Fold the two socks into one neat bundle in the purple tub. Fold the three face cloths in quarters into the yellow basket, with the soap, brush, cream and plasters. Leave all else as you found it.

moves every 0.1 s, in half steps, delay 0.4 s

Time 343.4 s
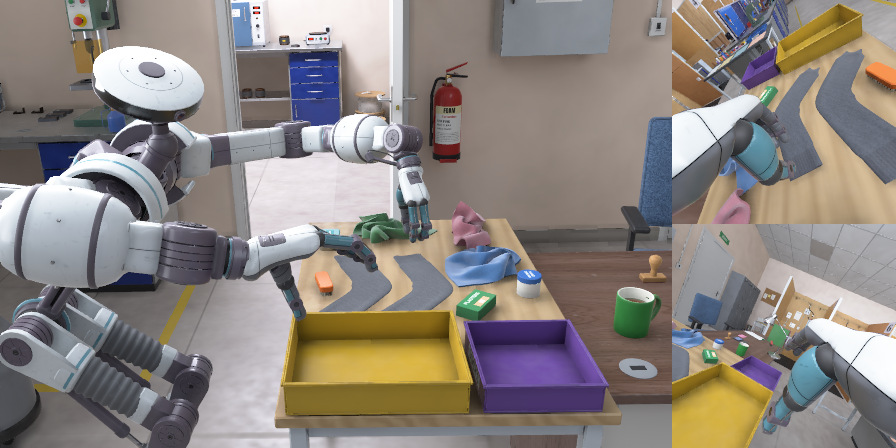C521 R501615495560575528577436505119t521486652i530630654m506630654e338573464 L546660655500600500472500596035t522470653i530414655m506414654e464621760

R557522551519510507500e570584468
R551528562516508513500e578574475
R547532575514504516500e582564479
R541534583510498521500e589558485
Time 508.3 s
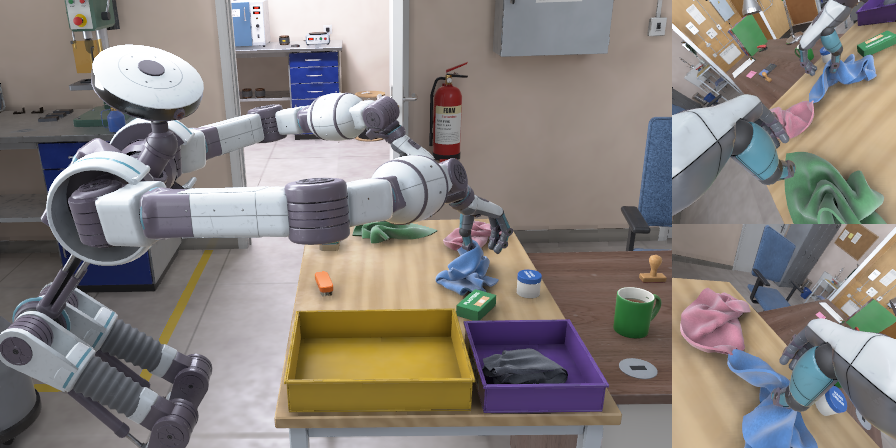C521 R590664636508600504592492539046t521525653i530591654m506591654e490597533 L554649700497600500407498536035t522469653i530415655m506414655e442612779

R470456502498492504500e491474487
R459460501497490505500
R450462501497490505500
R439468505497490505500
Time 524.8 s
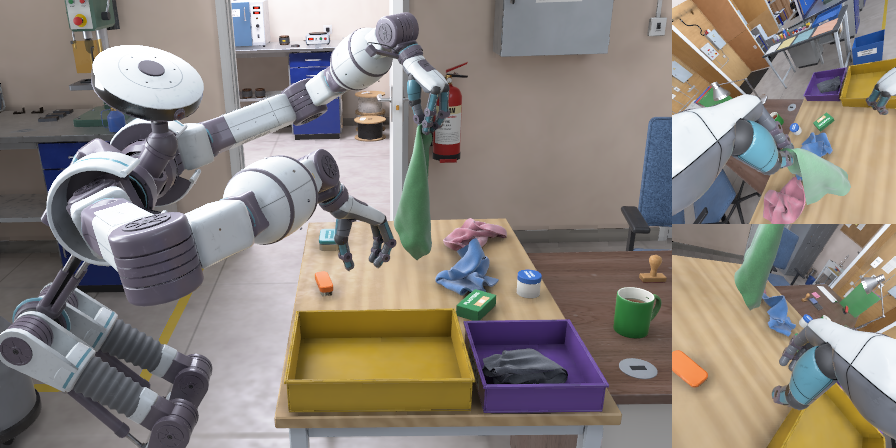C521 R511645582499600500592500540040t521528653i530588654m506589655e433590468 L555588651500600499431501572000t522455654i532437655m506439655e474589746

hold
hold
hold
hold
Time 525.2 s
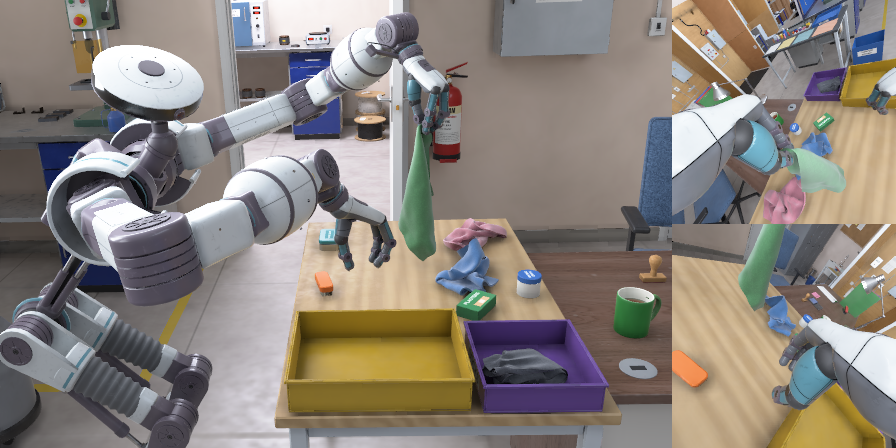C521 R511645582499600500592500540040t521528653i530588654m506589655e433590468 L555588651500600499431501572000t522455654i532437655m506439655e474589746

hold
hold
hold
hold
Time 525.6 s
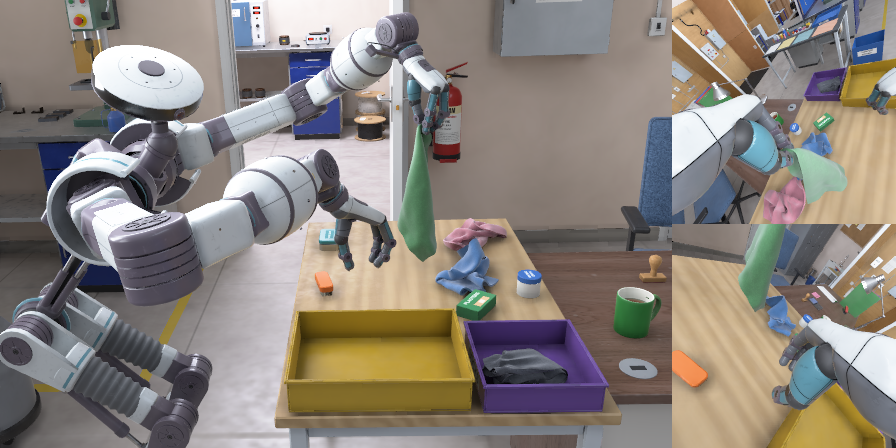C521 R511645582499600500592500540040t521528653i530588654m506589655e433590468 L555588651500600499431501572000t522455654i532437655m506439655e474589746

hold
hold
hold
hold
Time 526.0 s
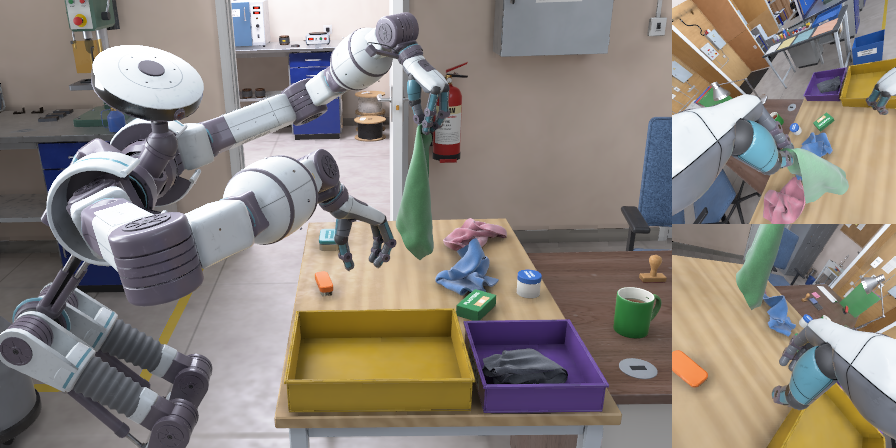C521 R511645582499600500592500540040t521528653i530588654m506589655e433590468 L555588651500600499431501572000t522455654i532437655m506439655e474589746

hold
hold
hold
hold
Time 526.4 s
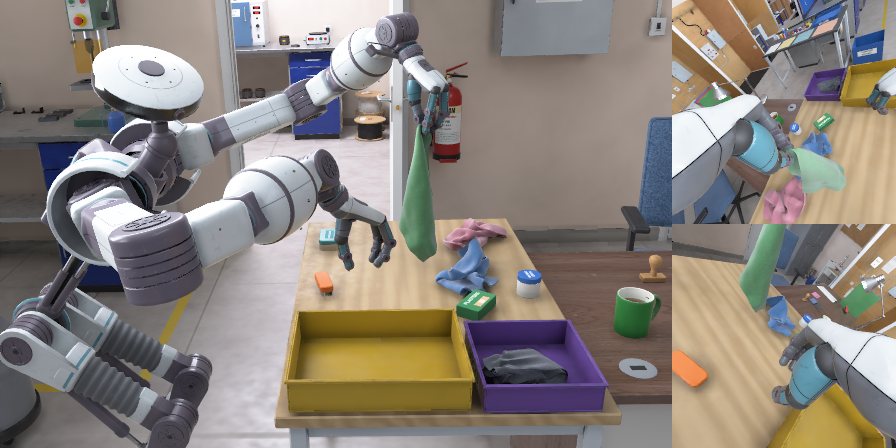C521 R511645582499600500592500540040t521528653i530588654m506589655e433590468 L555588651500600499431501572000t522455654i532437655m506439655e474589746

hold
hold
hold
hold
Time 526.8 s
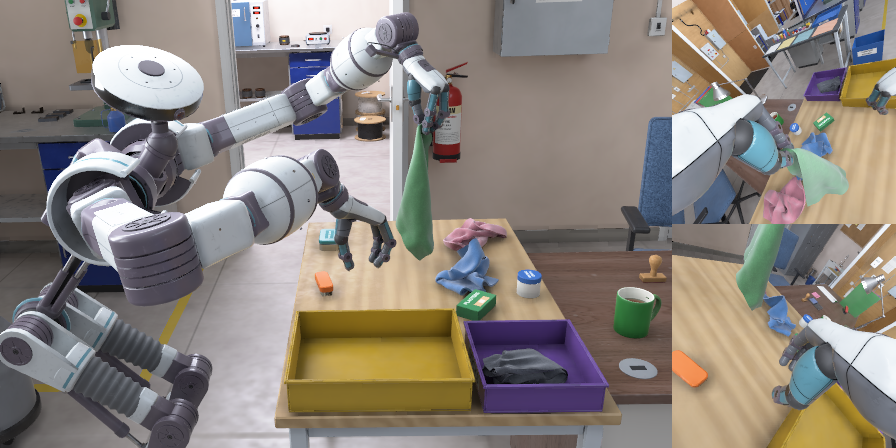C521 R511645582499600500592500540040t521528653i530588654m506589655e433590468 L555588651500600499431501572000t522455654i532437655m506439655e474589746

hold
hold
hold
hold
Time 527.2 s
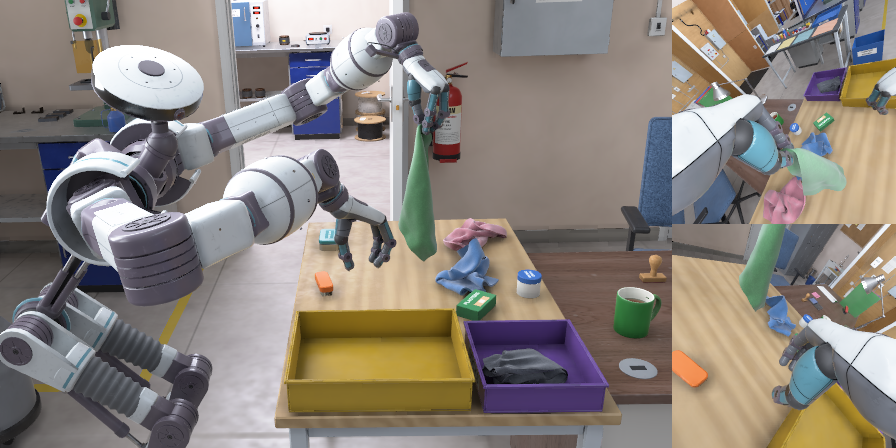C521 R511645582499600500592500540040t521528653i530588654m506589655e433590468 L555588651500600499431501572000t522455654i532437655m506439655e474589746

hold
hold
hold
L502508501
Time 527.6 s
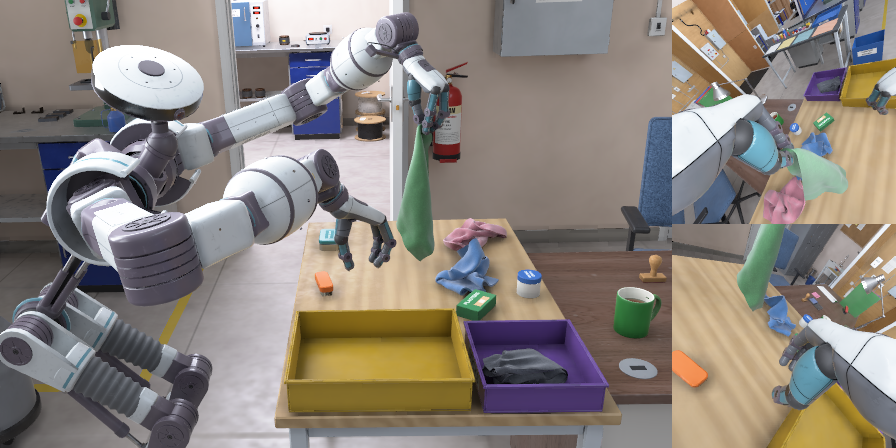C521 R511645582499600500592500540040t521528653i530588654m506589655e433590468 L555588651500600499431501572000t522455654i532437655m506439655e474589746

L502518501
L502530501
L500538500
L500544500
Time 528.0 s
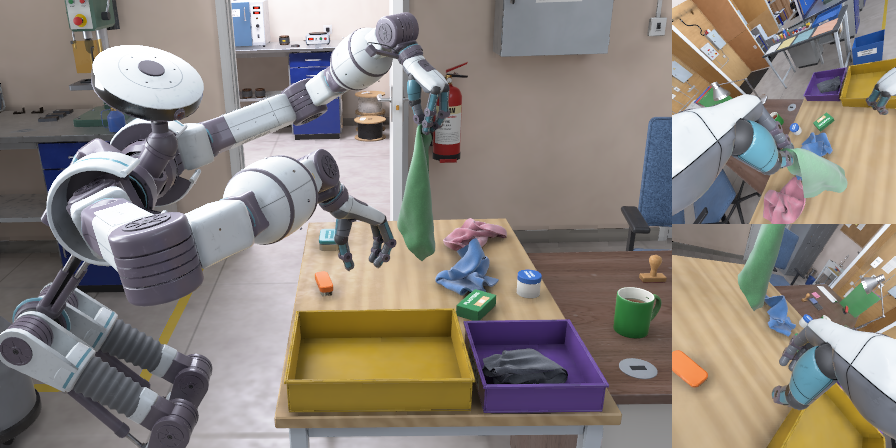C521 R511645582499600500592500540040t521528653i530588654m506589655e433590468 L555588651500600499431501572000t522455654i532437655m506439655e474589746

L501548503
L497546505e488516519
L491546509e487520520
L486542513e483520525
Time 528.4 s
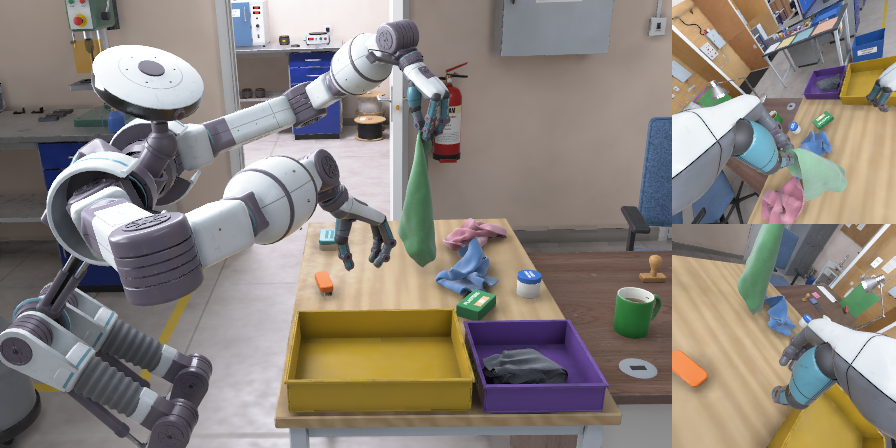C521 R511645582499600500592500540040t521528653i530588654m506589655e433590468 L555594651500600500431501572000t522455654i532437655m506439655e474593748

R498502499 L484546519
L480540521
L477540524
L473540527
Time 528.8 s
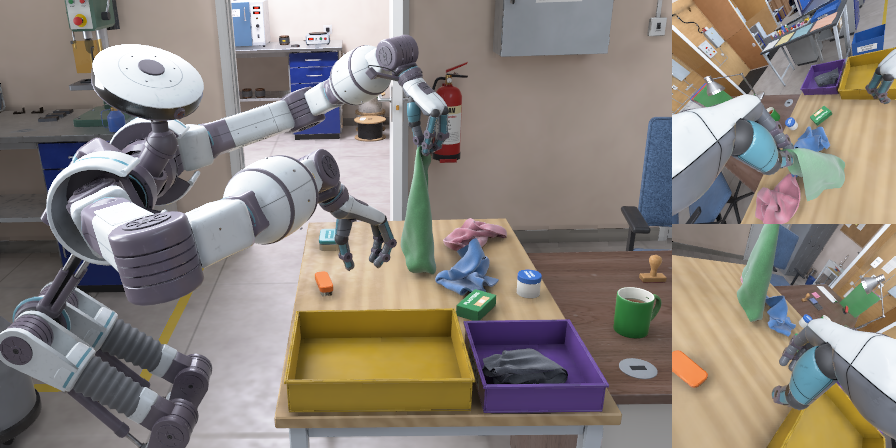C521 R511645582499600500592500540040t521528653i530588654m506589655e433590468 L554605652500600500431501572000t522455654i532437655m506439655e471598752

L473540531
L470538532
L470538532
L470538532
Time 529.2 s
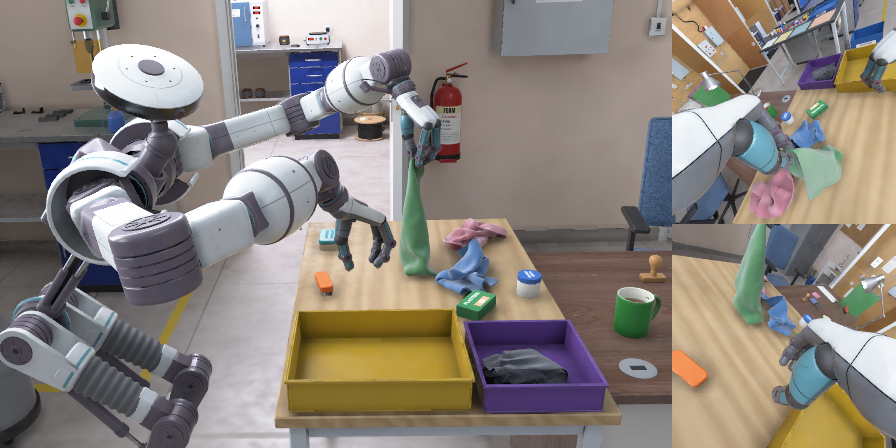C521 R511645582499600500592500540040t521528653i530588654m506589655e433590467 L550612656501600499431501572000t522455654i532437655m506439655e466603758

L471538530e462514535
L471536530e464512531
L472538528e461510532
L472538528e462516530
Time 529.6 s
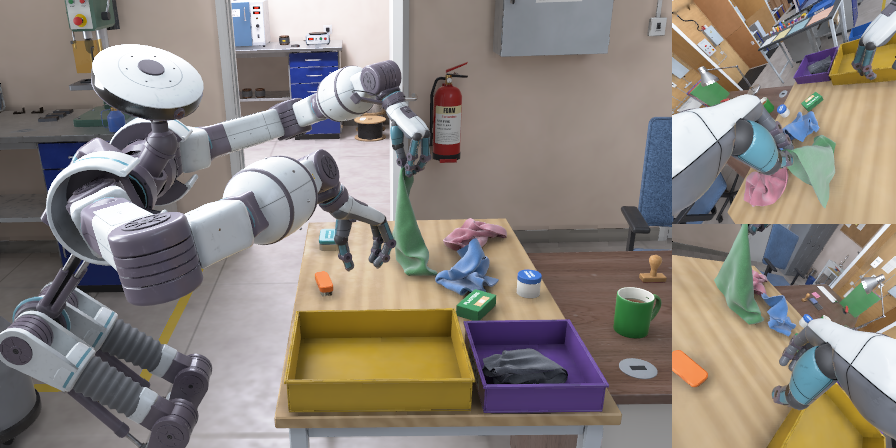C521 R511645582499600500592500540040t521528653i530588654m506589655e433590467 L544620663501600499431501572000t522455654i532437655m506439655e459607766

L475536528498500499500e460516529
L475538528496500498500
L475536528
L472538528496500498500
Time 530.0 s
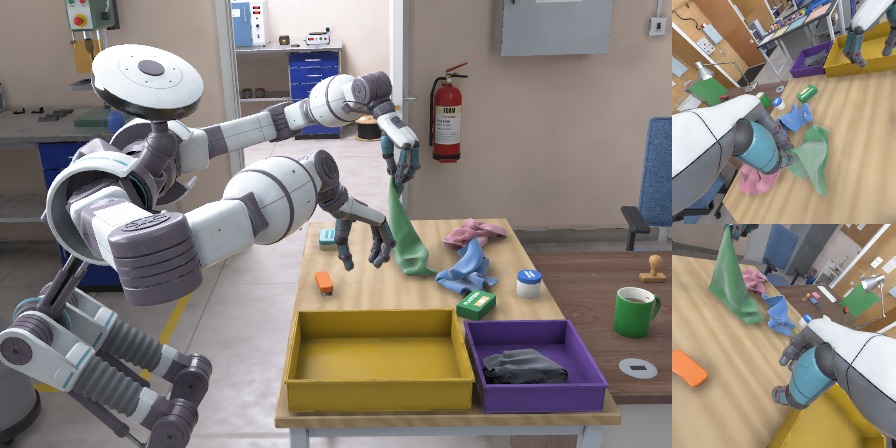C521 R511645582499600500592500540040t521528653i530588654m506589655e433590467 L538628669501600500431501572000t522455654i532437655m506439655e451610772

L473536527
L474536529497500496500
L472534528
L471534530496502498500
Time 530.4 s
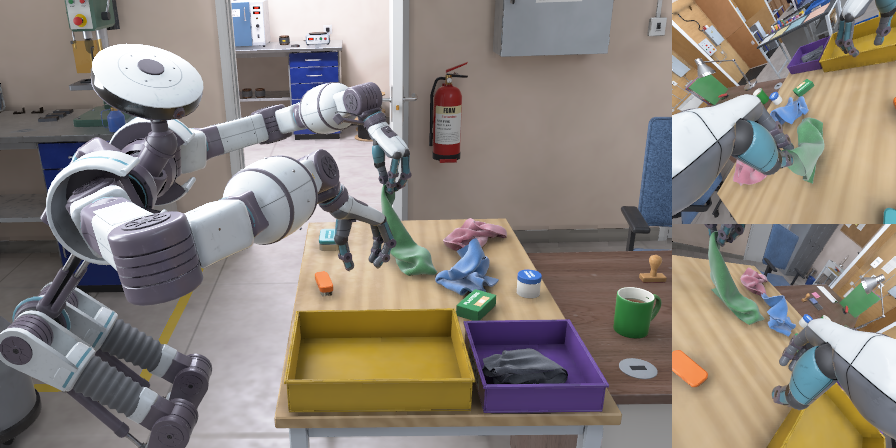C521 R511645582499600500592500540040t521528653i530588654m506589655e433589467 L533636674502600498431503572000t522455654i532437655m506439655e442613778

L472534528
L475532528498500499500
L478528525498500499500
L484520519498500499500
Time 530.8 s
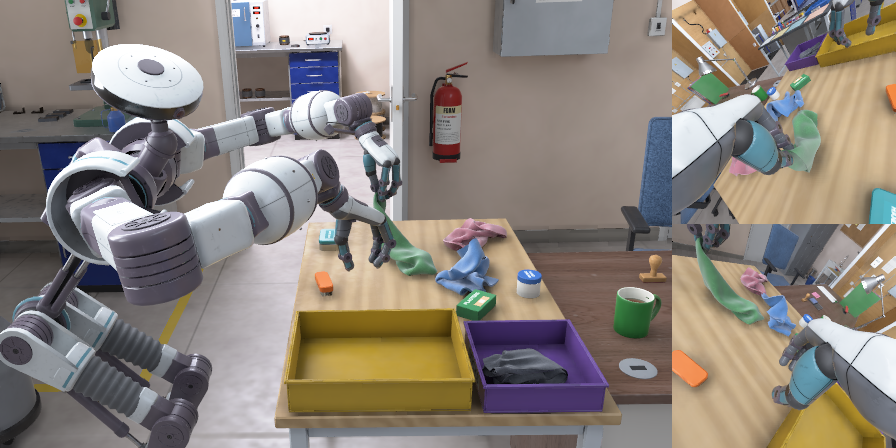C521 R511645582499600500592500540040t521528653i530588654m506589655e433589467 L526644681504600496431506572000t522455654i532437655m506439655e432616784

L486514513498500499500
L492508507
hold
hold
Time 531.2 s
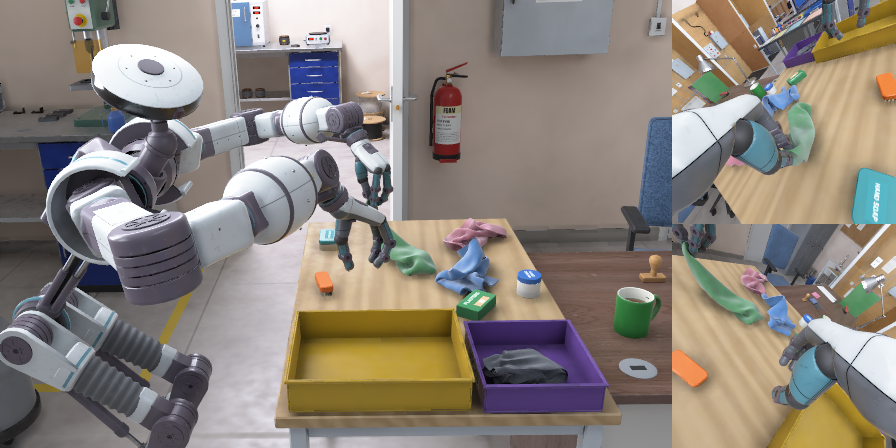C521 R511645582499600500592500540040t521528653i530588654m506589655e433589467 L522649686505600494431508572000t522455654i532437655m506439655e423617788

hold
hold
hold
hold
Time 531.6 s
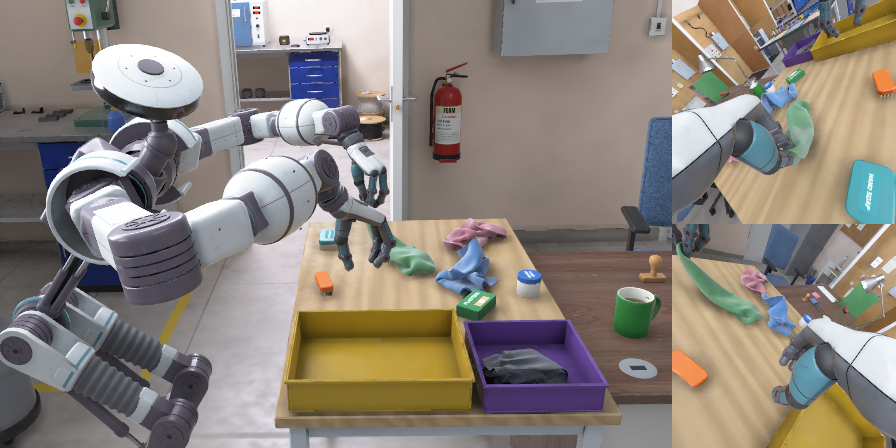C521 R511645582499600500592500540040t521528653i530588654m506589655e433589467 L521650687506600494431508572000t522455654i532437655m506439655e421617789

R501498503503504499500 L505492496501496498500
R502496505504508500500 L512480490501492498500
R503496508508512502500 L516468486500486500500
R504496511513514502500 L521460481500482500500e530486489
R503494515514518503500e504500502 L525452477500478500500
R503492517516520504500e504496502 L529444474501476498500
R504490518517520502500e502494501 L530442472501474498500
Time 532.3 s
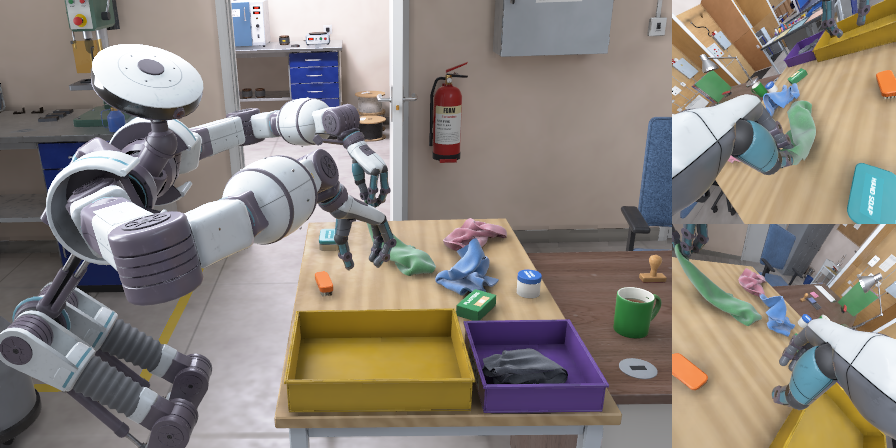C521 R511645583499600503594500535040t521528653i530588654m506589655e434589468 L523647685506600494427508568000t522455654i532437655m506439655e424616788

R504492518519522503500 L530442472501474498500
R504494518519522503500 L529442470500474500500
R505492521517522502500 L529442470500474500500
R505492521517520502500 L529444470501472498500
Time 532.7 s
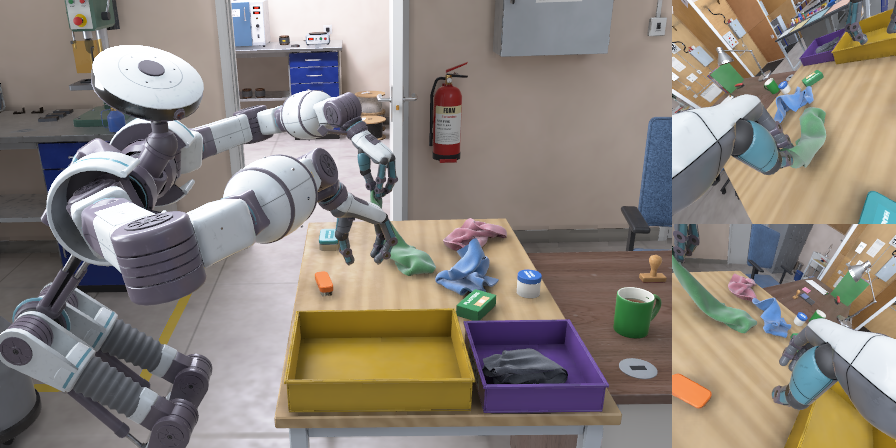C521 R512643586498599515597498522040t521528653i530588654m506589655e434589468 L529636680507600496417509555000t522455654i532437655m506439655e433613784

R505492521517520502500 L531444471501472498500
R505492521517522502500 L529444470501474498500
R505492521518522500500 L529444470501474498500e553462457
R505492521520522497500 L529444470501474498500
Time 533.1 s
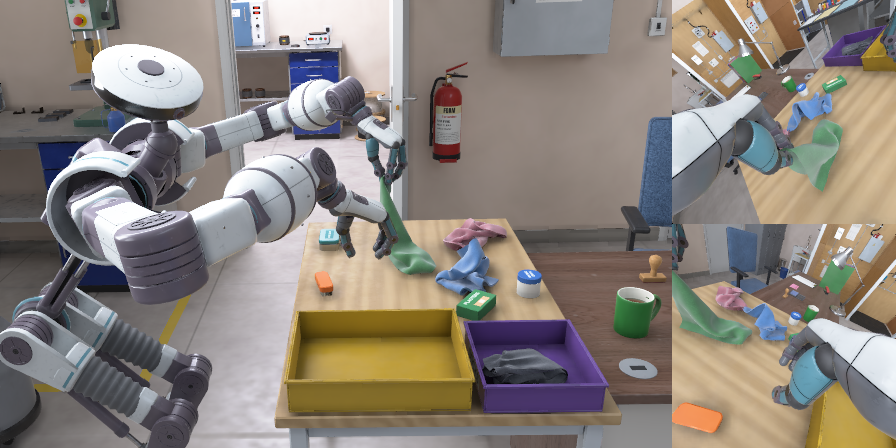C521 R513641591500596527600499507040t521528653i530588654m506589655e436590469 L535625675508600497408509539000t522455654i532437655m506439655e444609777

R506492523521522495500 L528444467500474500500
R506490523522520493500 L526444466500474500500
R508492524520520492500e512506506 L528446467503472499500
R508492524519522494500e518506509 L528446467503472499500
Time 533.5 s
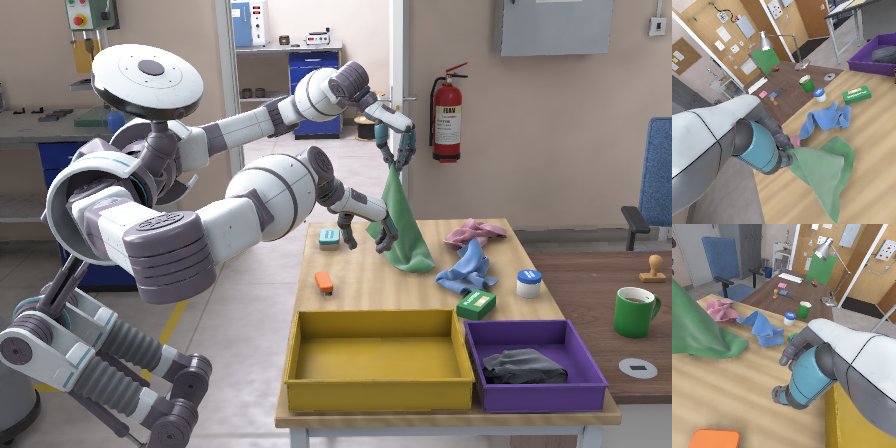C521 R514640595503593537600499493040t521528653i530588654m506589655e438591470 L540615669509600498403509523000t522455654i532437655m506439655e455602768

R507492526519522494500e522502514 L529446465501472498500
R508492529521522495500 L529446465500474500500
R511490528522522493500 L529444465501474498500
R511492528521522495500 L527446464503474499500
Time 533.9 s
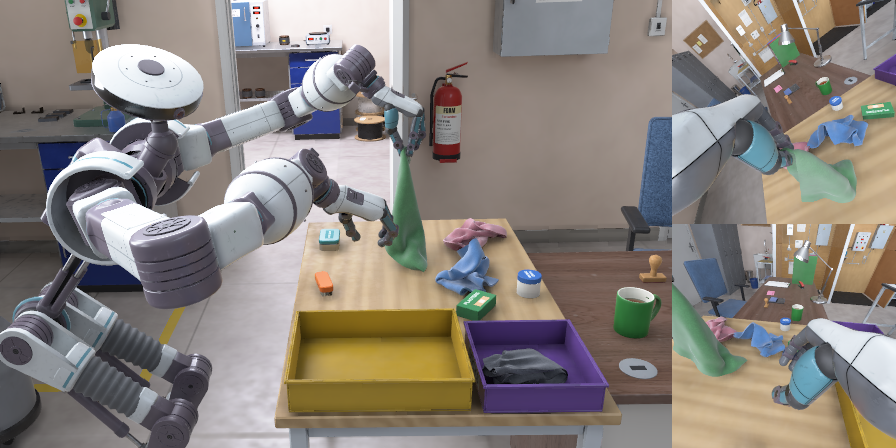C521 R516638601514586549598497478040t521528653i530588654m506589655e441593472 L546603663509600500400509504000t521455654i532437655m506438655e466594757

R511492528519520494500 L527446464503474499500e534452432
R509494527517518493500 L524452465501476498500e527452438
R508494524514516494500 L522458471501478498500e515446449
R506494519512514495500 L516466477501482498500e507448459
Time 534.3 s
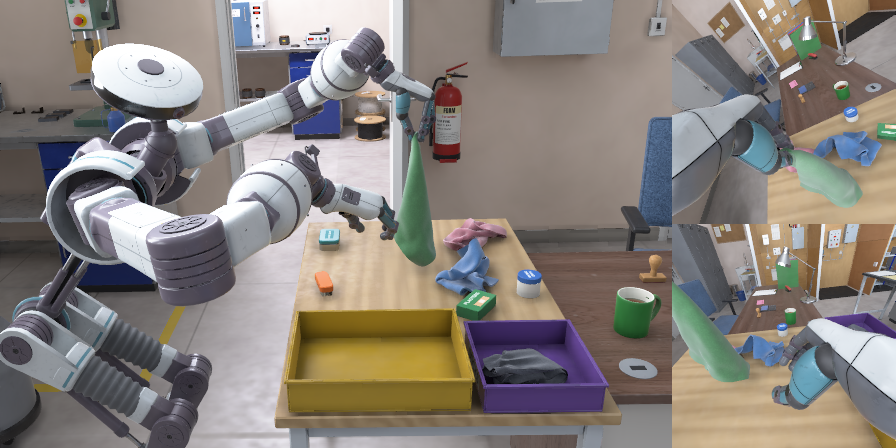C521 R519635607527577558592498461040t521528653i530588654m506589655e447594475 L552591655509600501402509483000t521455654i532437655m506438655e474586744

R505494516510510498500 L510474485500488500500e501456471
R503498508505506498500 L506486492500494500500e497474487
R501500503 Le501492494
hold
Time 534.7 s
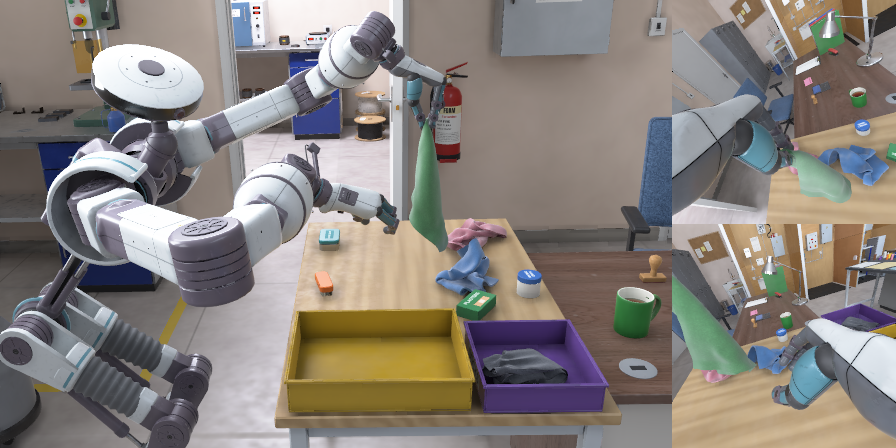C521 R521634612537569562587499450040t521528653i530588654m506589655e453597480 L557582649508600503406509468000t521455654i532438655m506438655e478575733

hold
hold
hold
hold
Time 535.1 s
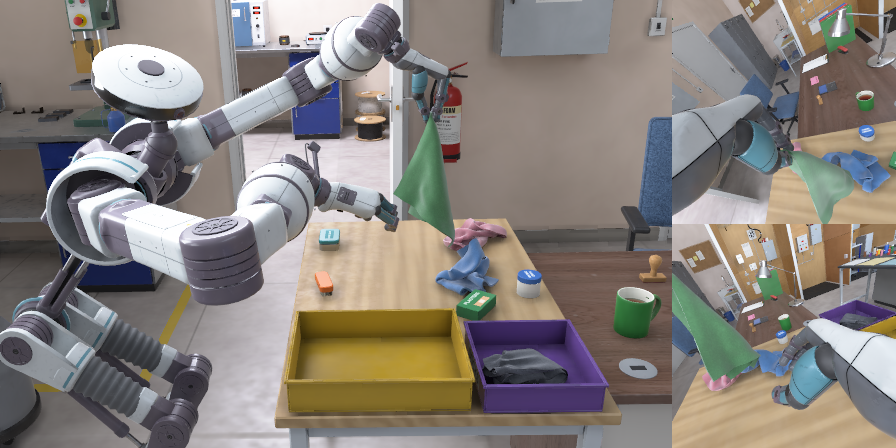C521 R521633613539567563585500448040t521528653i530588654m506589655e454597481 L558580648508600503407509465000t521455654i532438655m506438655e478572731

hold
hold
hold
hold
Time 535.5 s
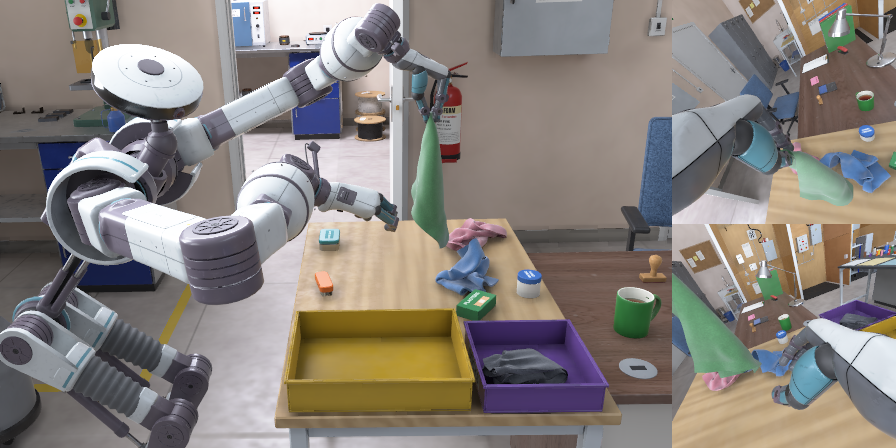C521 R521633613539567563585500448040t521528653i530588654m506589655e454597481 L558580648508600503407509465000t521455654i532438655m506438655e478572731

hold
hold
hold
hold
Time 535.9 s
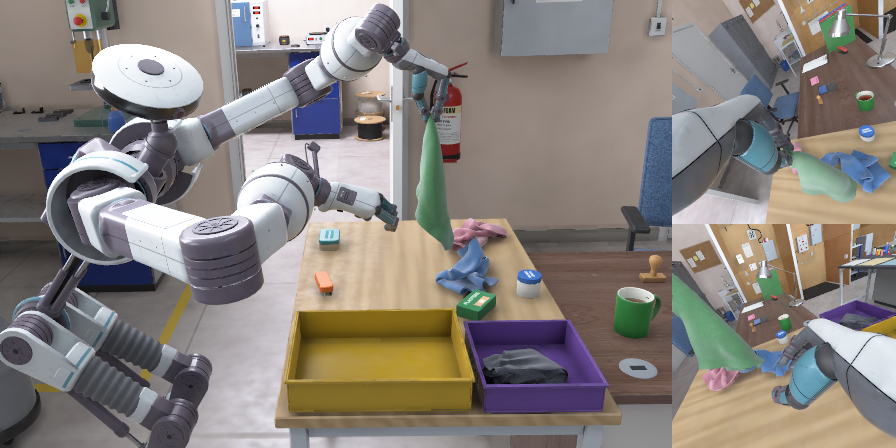C521 R521633613539567563585500448040t521528653i530588654m506589655e454597481 L558580648508600503407509465000t521455654i532438655m506438655e478572731

hold
hold
hold
hold
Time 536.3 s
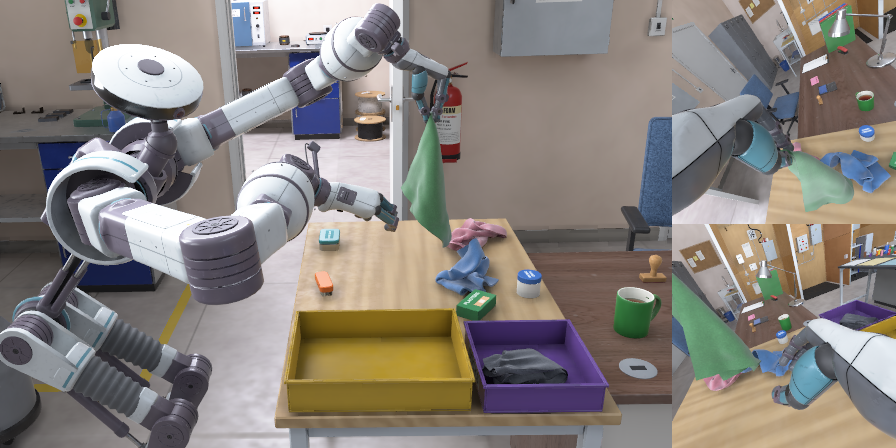C521 R521633613539567563585500448040t521528653i530588654m506589655e454597481 L558580648508600503407509465000t521455654i532438655m506438655e478572731

hold
hold
hold
hold
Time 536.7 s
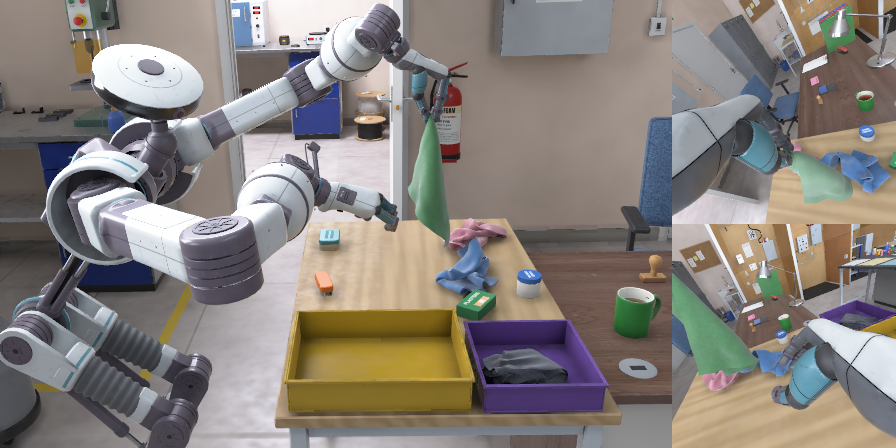C521 R521633613539567563585500448040t521528653i530588654m506589655e454597481 L558580648508600503407509465000t521455654i532438655m506438655e478572731

hold
hold
hold
hold
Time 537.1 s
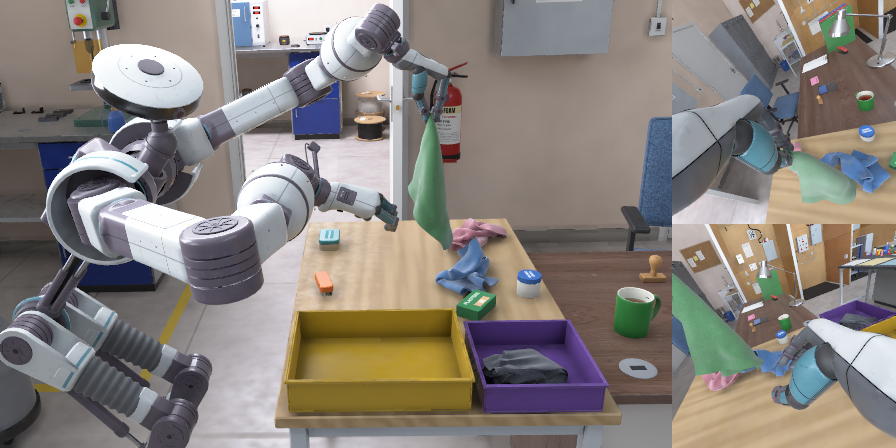C521 R521633613539567563585500448040t521528653i530588654m506589655e454597481 L558580648508600503407509465000t521455654i532438655m506438655e478572731

hold
hold
hold
hold
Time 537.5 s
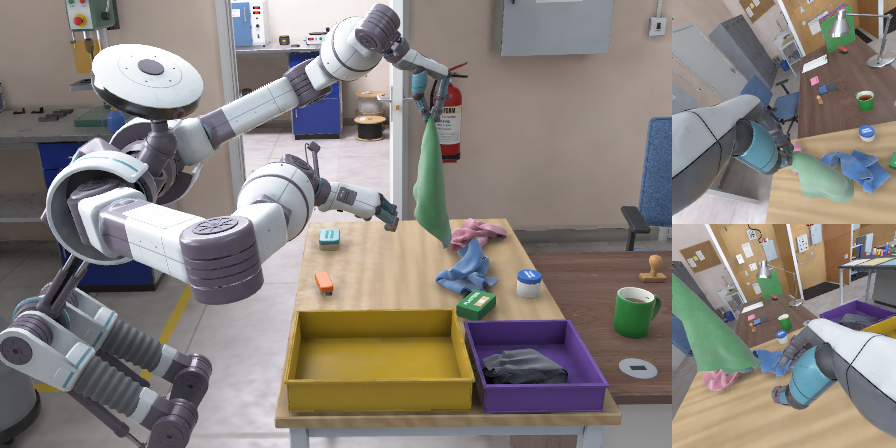C521 R521633613539567563585500448040t521528653i530588654m506589655e454597481 L558580648508600503407509465000t521455654i532438655m506438655e478572731

hold
hold
hold
hold
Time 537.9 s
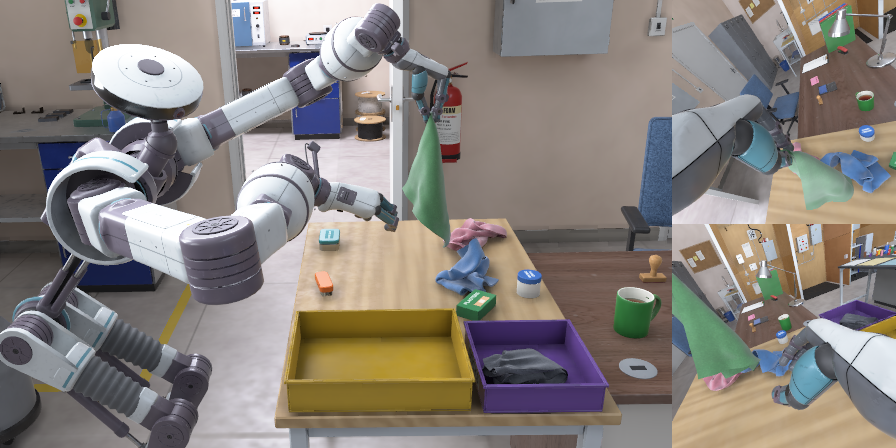C521 R521633613539567563585500448040t521528653i530588654m506589655e454597481 L558580648508600503407509465000t521455654i532438655m506438655e478572731

hold
hold
hold
hold
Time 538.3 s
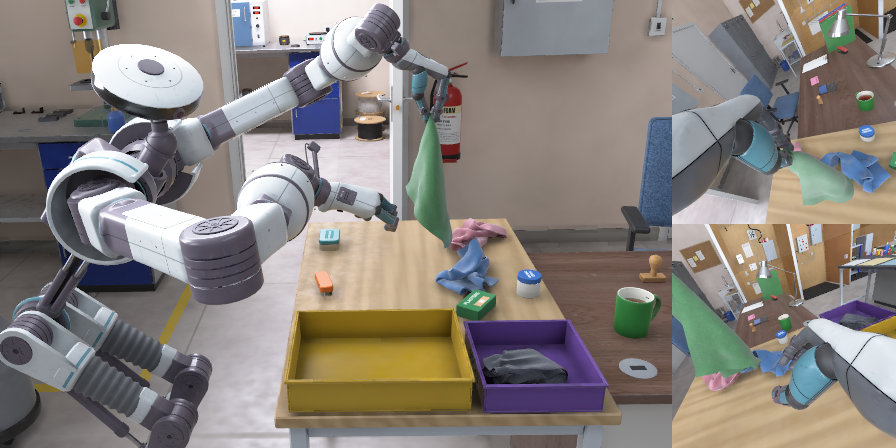C521 R521633613539567563585500448040t521528653i530588654m506589655e454597481 L558580648508600503407509465000t521455654i532438655m506438655e478572731

hold
hold
hold
hold
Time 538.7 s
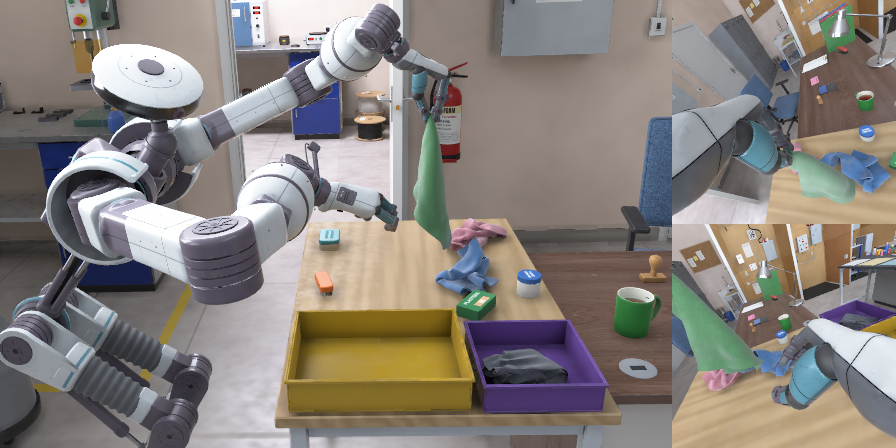C521 R521633613539567563585500448040t521528653i530588654m506589655e454597481 L558580648508600503407509465000t521455654i532438655m506438655e478572731

hold
hold
hold
hold
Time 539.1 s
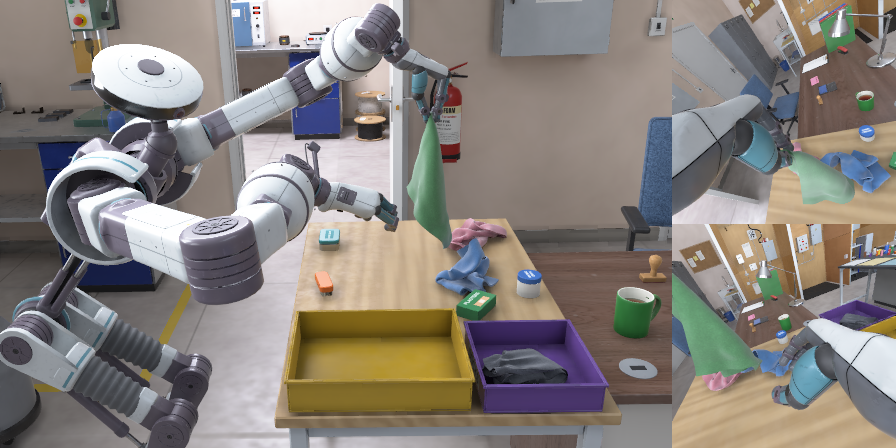C521 R521633613539567563585500448040t521528653i530588654m506589655e454597481 L558580648508600503407509465000t521455654i532438655m506438655e478572731

hold
hold
hold
hold
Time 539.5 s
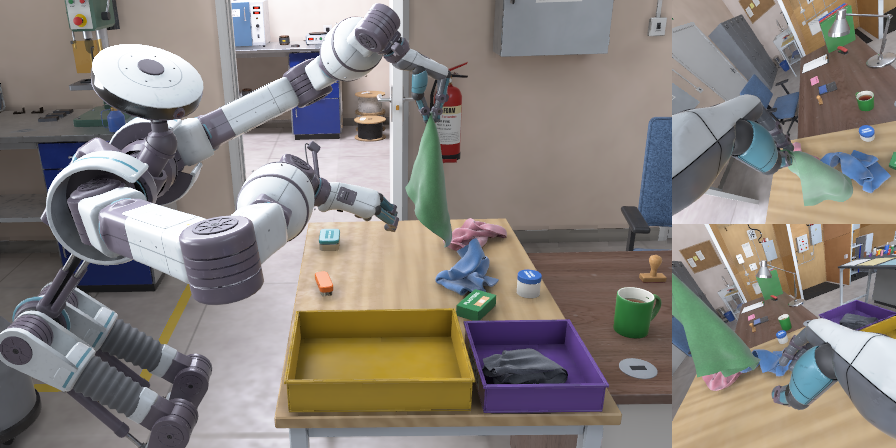C521 R521633613539567563585500448040t521528653i530588654m506589655e454597481 L558580648508600503407509465000t521455654i532438655m506438655e478572731

hold
R501500498500498500500t500498500i500503500m500502500 L497500501500504500500
R502500496500496500500t500495500i500505500m500505500 L496500503500512500500
R503500495500494500500 L494500504500518500500
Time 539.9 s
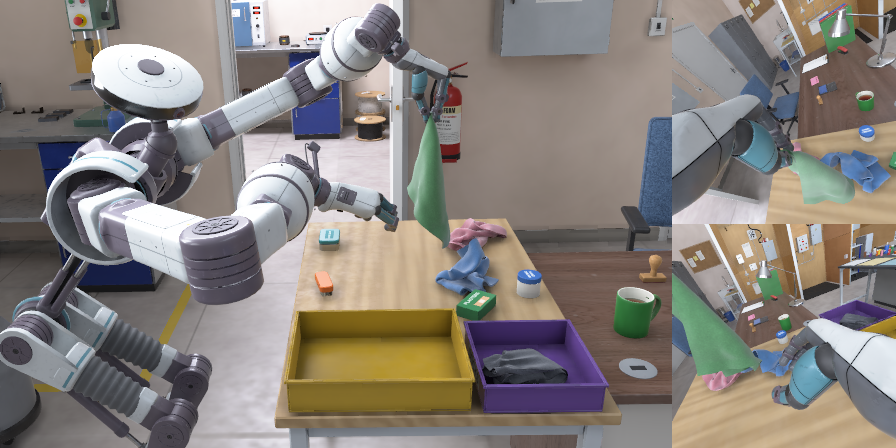C521 R521633613539567563585500448040t521528653i530588654m506589655e454597481 L558580648508600503407509465000t521455654i532438655m506438655e478572731

R503498495500492500500 L492500503500524500500
R504498493502490501500 L490500502502530501500
R505498491502488501500 L491500504502534501500e484510532
R505500489500488500500 L491500504501536503500
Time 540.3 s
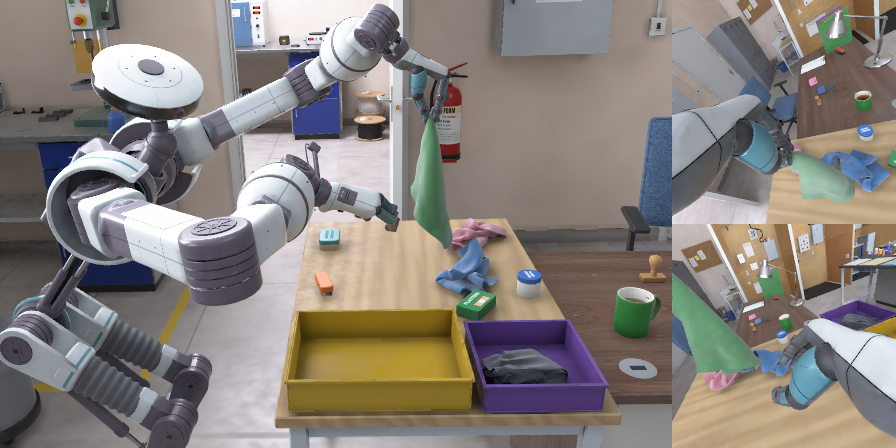C521 R522633613537567564587500450048t521524653i530592654m506593655e453597480 L557580648508600503404509472000t521455654i532438655m506438655e478573733

R505498489501488498500 L488500505499536502500
R505498491503488499500 L488500505499536502500
R505500489502488501500 L490500506500534500500
R505500489500488500500e477494484 L491500504499534502500
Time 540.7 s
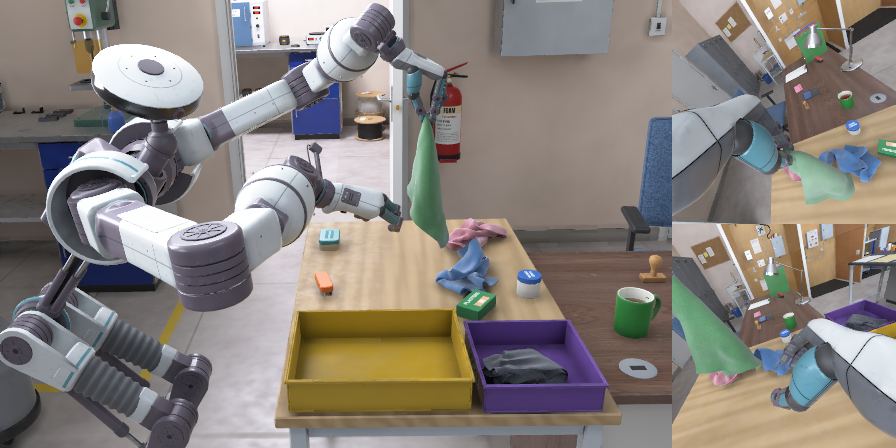C521 R522633612533567567590500456050t521523653i530593654m506593655e449598476 L555580649509600503401509491000t521455654i532437655m506438655e475576739

R505498491500488500500e479494485 L489500504501536503500
R505498491500488500500 L490498506501536503500
R505498491502488501500 L490500506499536502500
R505498489503488499500 L491502504499536502500
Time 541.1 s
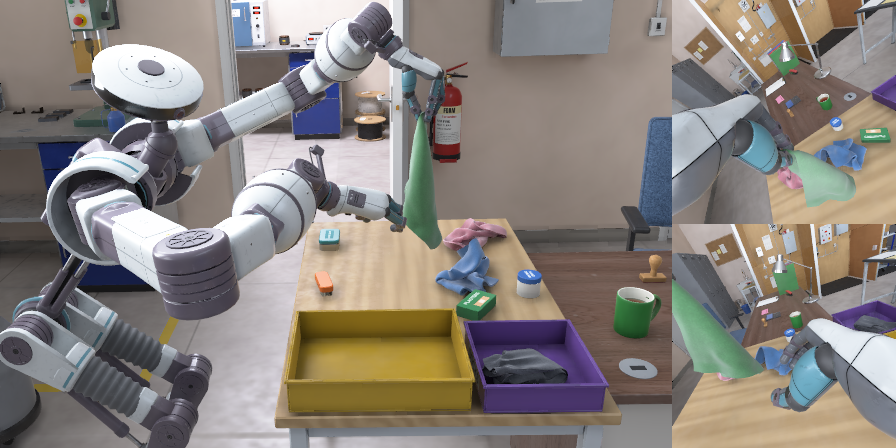C521 R523633610527567569593500464050t521523653i530593654m506594655e444599473 L553580650509600502402508516000t521455654i532437655m506439655e473580744

R505498489501488498500 L491500504500536500500
R505500491500488500500 L489500504502534501500e494514512
R505498491500488500500 L489500504501534503500e496508507
R505498489502488501500 L489500504501536503500
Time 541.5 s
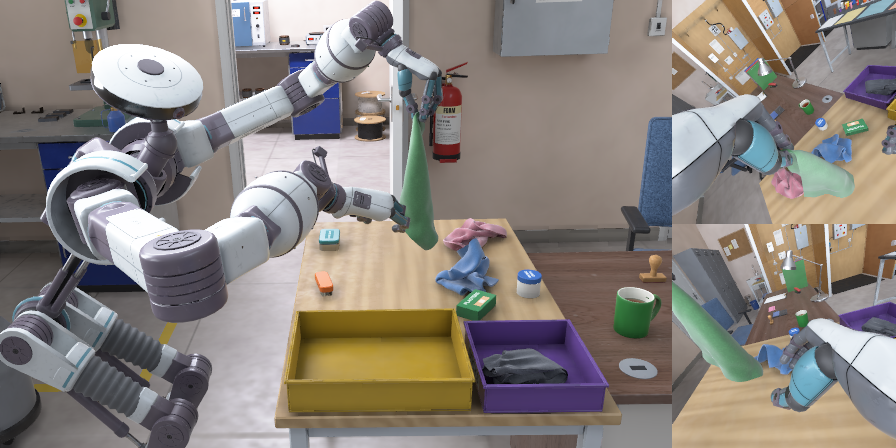C521 R524632608521566572596501472050t521523653i530593654m506594655e440599470 L551580650508600500409507541000t522455654i532437655m506439655e472584748

R505498489502488501500 L491500504501536503500
R505500491500488500500 L489500504501536503500
R505500491500488500500 L489500504501534503500
R505500491500488500500 L491500504501534503500
